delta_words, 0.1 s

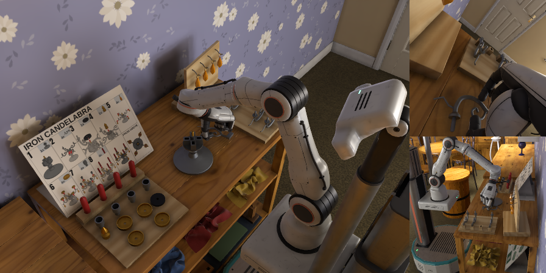R 64 1126 1097, 6 100 -5, 76 -1 65, 20, tips 24 39 155, 24 97 156, 9 64 90, -15 61 80, -32 59 73. Base. Camera 1154, 1 72 69, 100 -1 0

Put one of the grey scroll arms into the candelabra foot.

R left 2 up 11 tipnear 1 cw 1 tipleft 1 close 15t501511497i502490496m500500500r500500500l500500500
